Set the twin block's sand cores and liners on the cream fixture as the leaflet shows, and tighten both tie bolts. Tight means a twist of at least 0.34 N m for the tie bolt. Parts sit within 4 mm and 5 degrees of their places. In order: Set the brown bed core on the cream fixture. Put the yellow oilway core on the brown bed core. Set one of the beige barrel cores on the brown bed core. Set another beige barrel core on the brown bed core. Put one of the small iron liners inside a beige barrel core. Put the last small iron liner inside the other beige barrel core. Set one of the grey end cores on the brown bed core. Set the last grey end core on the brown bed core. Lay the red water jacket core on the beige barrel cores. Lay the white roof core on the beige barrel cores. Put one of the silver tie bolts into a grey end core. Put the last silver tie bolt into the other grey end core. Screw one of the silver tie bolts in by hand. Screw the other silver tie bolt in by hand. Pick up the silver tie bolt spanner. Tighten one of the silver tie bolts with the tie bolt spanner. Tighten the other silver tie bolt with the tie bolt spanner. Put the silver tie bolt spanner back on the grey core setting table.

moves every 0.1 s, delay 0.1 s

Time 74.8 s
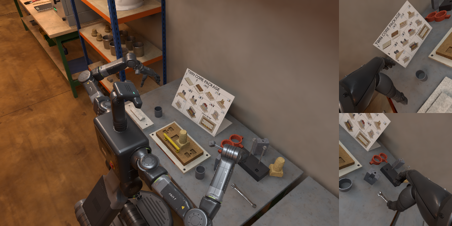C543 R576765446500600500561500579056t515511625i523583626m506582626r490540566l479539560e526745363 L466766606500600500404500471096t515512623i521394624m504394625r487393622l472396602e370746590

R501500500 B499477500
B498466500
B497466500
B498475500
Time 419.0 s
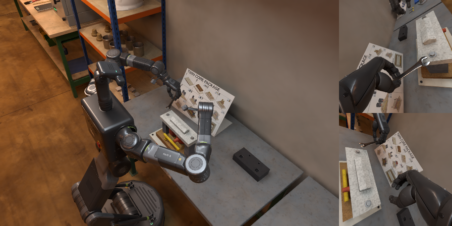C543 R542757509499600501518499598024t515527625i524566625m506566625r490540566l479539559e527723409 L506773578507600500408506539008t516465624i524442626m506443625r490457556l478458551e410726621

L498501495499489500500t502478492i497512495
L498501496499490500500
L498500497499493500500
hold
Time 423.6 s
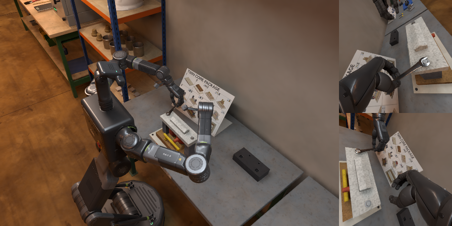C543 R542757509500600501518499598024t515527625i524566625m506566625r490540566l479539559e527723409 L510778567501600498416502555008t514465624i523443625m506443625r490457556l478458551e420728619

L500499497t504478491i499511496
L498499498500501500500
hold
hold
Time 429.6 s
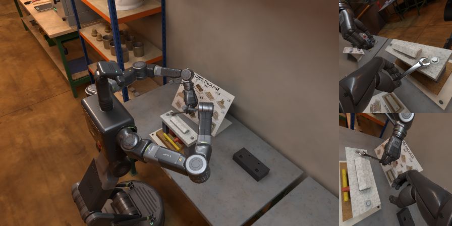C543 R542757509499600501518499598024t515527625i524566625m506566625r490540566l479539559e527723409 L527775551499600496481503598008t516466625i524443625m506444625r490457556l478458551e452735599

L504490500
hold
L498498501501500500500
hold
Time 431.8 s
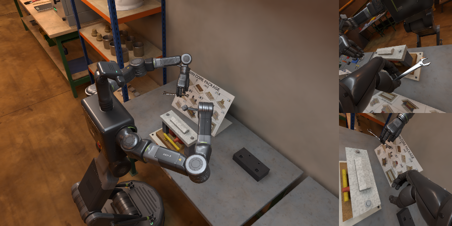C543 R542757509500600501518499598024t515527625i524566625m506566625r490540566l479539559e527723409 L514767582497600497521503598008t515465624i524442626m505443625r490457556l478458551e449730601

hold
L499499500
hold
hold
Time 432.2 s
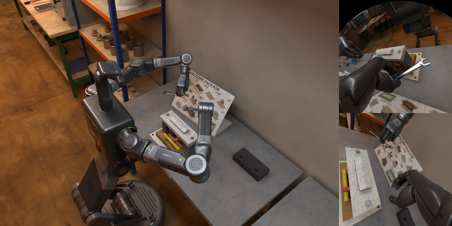C543 R542757509499600501518499598024t515527625i524566625m506566625r490540566l479539559e527723409 L514767582497600497522504597008t515465624i524442626m505443625r490457556l478458551e450730601

B501498498
B502492492
B504484484
B506476476
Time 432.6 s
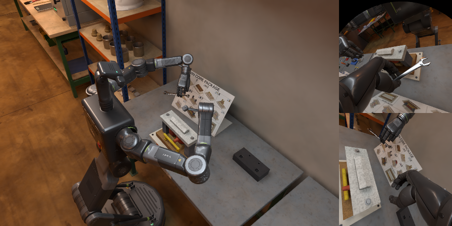C543 R543757506500600501520500598024t515527625i524566625m506566625r490540566l479539559e527723407 L516767580497600497524504597008t515465624i524442626m505443625r490457556l478458551e452730600

L502499495501500500500 B508468468
B510461460
L500498498 B511454454
B512449450
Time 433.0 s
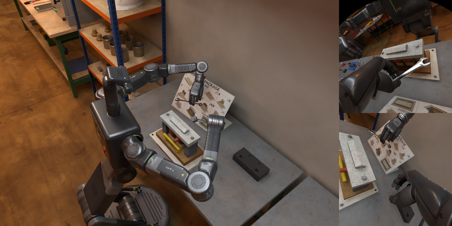C543 R556757482500600501530499595024t515527625i524566625m506566625r490540566l479539559e529724388 L537767558497600498534503594008t515465624i524442626m505443625r490457556l478458551e472730587

B512445445
B513443442
B513440440
B513440440
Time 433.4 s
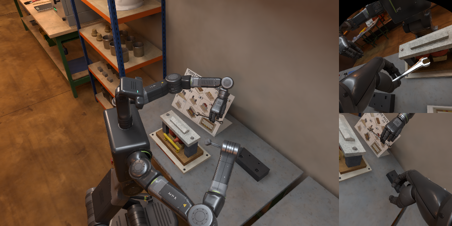C543 R570757441500600501546499589024t515527625i524566625m506566625r490540566l479539559e527723354 L565767519497600498550503587008t515465624i524442626m505443625r490457556l478458551e504730560

Lt502478492i497512495m500510496 B513440440
B513441441
B513444443
B512449448
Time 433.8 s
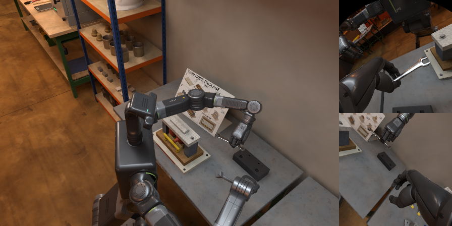C543 R577757396500600501562499579024t515527625i524566625m506566625r490540566l479539559e519723318 L586767473496600499565503576008t515465624i523443625m506443625r490457556l478458551e534730525

B510454454
B509460460
B508467467
L498499503 B507474474
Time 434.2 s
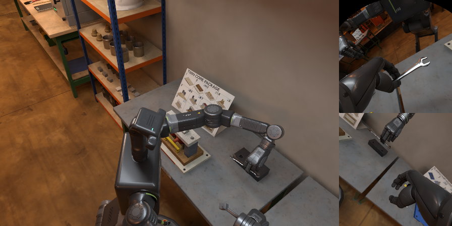C543 R576757362500600501572499570024t515527625i524566625m506566625r490540566l479539559e508723291 L596767437496600500574503567008t515465624i523443625m506443626r490457556l478458551e553730494

B505482482
B503491491
hold
hold
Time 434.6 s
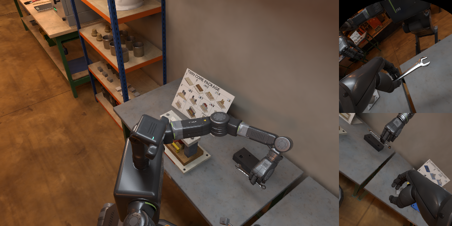C543 R575757350500600501575499566024t515527625i524566625m506566625r490540566l479539559e502723281 L598767424496600500577503563008t515465624i523443625m506443626r490457556l478458551e559730480

hold
hold
hold
hold
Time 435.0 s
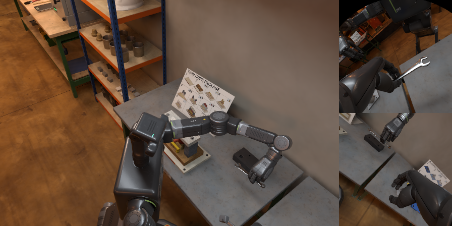C543 R575757351500600501575499566024t515527625i524566625m506566625r490540566l479539559e502723281 L598767426496600500577503563008t515465624i523443625m506443626r490457556l478458551e559730480

hold
hold
hold
R499499501 L499508503
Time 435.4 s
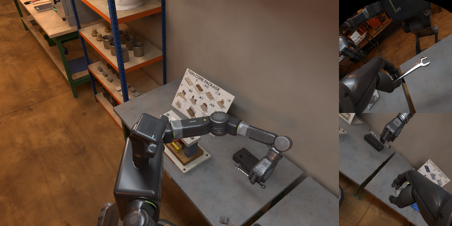C543 R575757351500600501575499566024t515527625i524566625m506566625r490540566l479539559e502723281 L598767425496600500577503563008t515465624i523443625m506443626r490457556l478458551e559730480

R499499500 L500519505499501500500
L501531508
L502538510498501499500
L502544512498501499500
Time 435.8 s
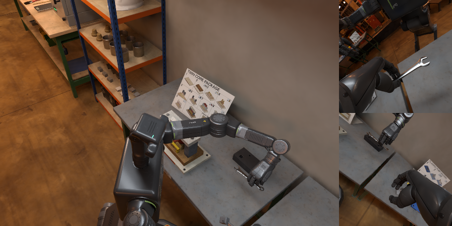C543 R575757350500600501575499566024t515527625i524566625m506566625r490540566l479539559e502724281 L599777427496600499578504563008t515465624i523443625m506443626r490457556l478458551e559734481

L502546513498501499500e498521506
L502547512498501499500e498520503
L502546511e497522500
L502543509499501500500e497521495
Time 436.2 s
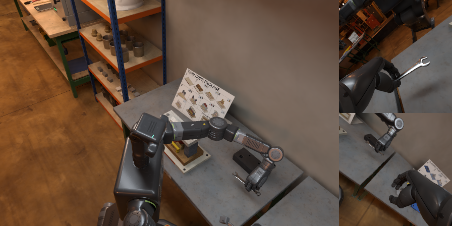C543 R575757351500600501575499566024t515527625i524566625m506566625r490540566l479539559e502724281 L600797432497600496579505561008t515465624i523443625m506443626r490457556l478458551e558744484

L501539506499501499500e498518494
L500536504499500499500
L500532503
L499527503
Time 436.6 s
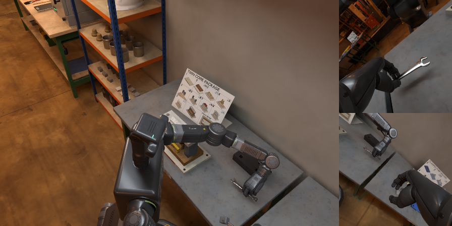C543 R575757350500600501575499566024t515527625i524566625m506566625r490540566l479539559e502723281 L601813434498600494579505561008t515465624i523443625m506443626r490457556l478458551e557752482

L499522502
L499512500
hold
hold
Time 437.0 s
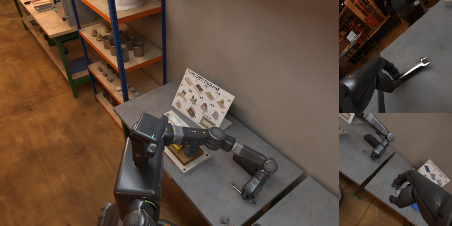C543 R575757350500600501575499566024t515527625i524566625m506566625r490540566l479539559e502724281 L601821434498600494579505561008t515465624i523443625m506443626r490457556l478458551e556757479

hold
L499501502
L499505502
L499507501t501477491i499511496m500510495
L499507501t501483494i499508497m500507497
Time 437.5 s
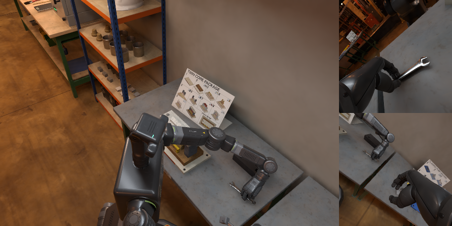C543 R575757350500600501575499566024t515527625i524566625m506566625r490540566l479539559e502723281 L601822434498600494579505561008t515465624i523443625m506443626r490457556l478458551e556758479

L498504501t500494498i500503499m500503499
Lt501501500i499499500m499500500
Lt500501500i499499500m499499500
L499501501t501502500i499498500m500498500
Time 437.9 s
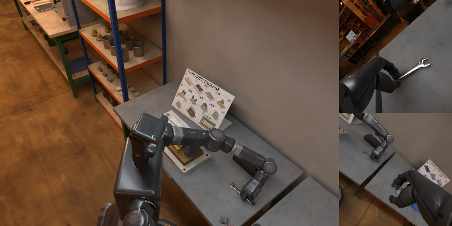C543 R575757350500600501575499566024t515527625i524566625m506566625r490540566l479539559e502723281 L601824434498600494579505561010t514466624i523442626m506442626r490457556l478458551e556758478

Lt501503500i500498499m500498499
Lt501506500i500495499m500494499r500501501l500501501
Lt501513500i501489500m500489499r500501502
Lt501516500m500490500r500502506l500501504
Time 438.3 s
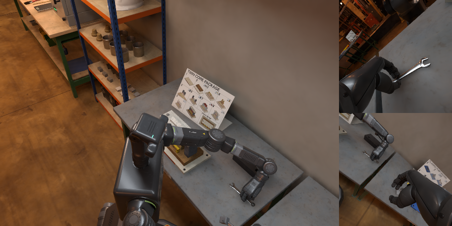C543 R575757350500600501575499566024t515527625i524566625m506566625r490540566l479539559e502723281 L601824434498600494579505561013t515467624i523439625m506439625r490457556l478458551e556759477

Lt500516500r500501504l501503505
Lt500512500r500503504l501501506
Lt500508501m501499500r500501505
Lt500505501l500499503
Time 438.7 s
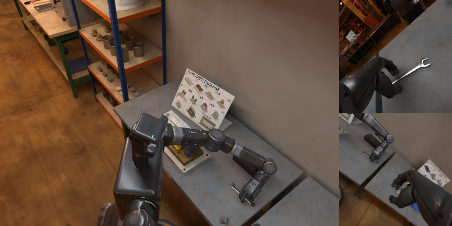C543 R575757350500600501575499566024t515527625i524566625m506566625r490540566l479539559e502723281 L601824434498600495579505561037t515481623i523429625m506429625r490459561l478461556e556759477

Lt500503501
Lt500502501r500500502
Lt500501501r500500501
Lt500500501l501501501
Lt499499501
L499495502
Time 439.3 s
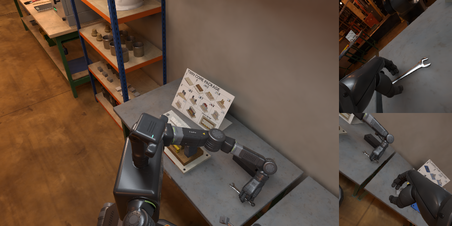C543 R575757350500600501575499566024t515527625i524566625m506566625r490540566l479539559e502723281 L601824434499600495579504561038t515482625i523429625m507429625r490460566l478461559e556758478

L499484501t499499500
L499472501t500497500
L497465501500498500500e502482517
L494461502500494500500t500503499i500494500m500494500
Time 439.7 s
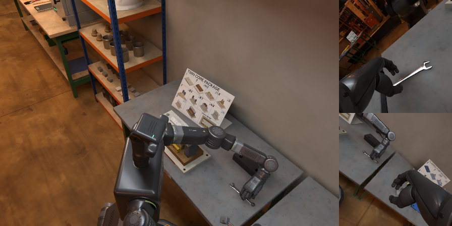C543 R575757350500600501575499566024t515527625i524566625m506566625r490540566l479539559e502723281 L601817434498600495579505561036t515480625i523429625m507429625r490460566l479461560e556756480

L490456503501490500500t500510499i500488500m500489500
L487452505501488500500t500515500i500484500m500484500
L485450505502487500500t500513500i500487500m500487500e491478534
L485450505502486500500e491477530
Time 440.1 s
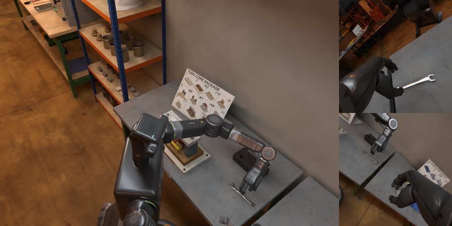C543 R575757350500600501575499566024t515527625i524566625m506566625r490540566l479539559e502724281 L597798435500600496569503572060t515490625i523416626m507416625r490460566l479461560e555748493

L485451504501486500500e491477526
L486455504501487500500e491480522
L489463504501490501500e493484515
L492474503501493501500e496487509
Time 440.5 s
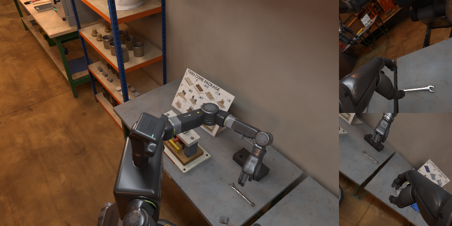C543 R575757351500600501575499566024t515527625i524566625m506566625r490540566l479539559e502723281 L591779437501600499554500584070t515495624i523411625m507411625r490460566l479461560e551739505

L496487501e498493504
L498497501500499500500
L499499500
hold
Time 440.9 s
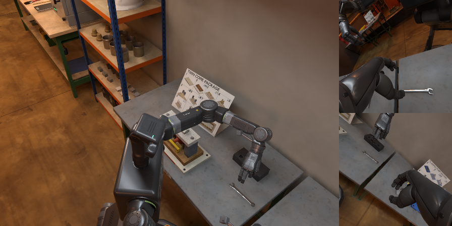C543 R575757351500600501575499566024t515527625i524566625m506566625r490540566l479539559e502724281 L590774437500600500550500586070t515495624i523411625m507411625r490460566l479461560e550735507

hold
hold
hold
hold
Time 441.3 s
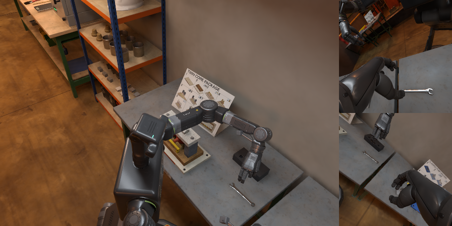C543 R575757351500600501575499566024t515527625i524566625m506566625r490540566l479539559e502724281 L590774437500600500550500586070t515495624i523411625m507411625r490460566l479461560e550735507

hold
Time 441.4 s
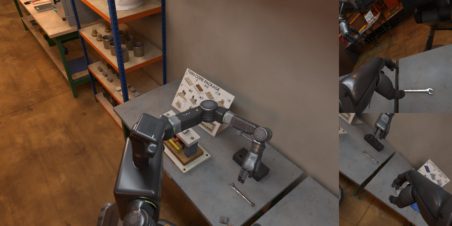C543 R575757351500600501575499566024t515527625i524566625m506566625r490540566l479539559e502724281 L590774437500600500550500586070t515495624i523411625m507411625r490460566l479461560e550735507

hold
L499499501
done
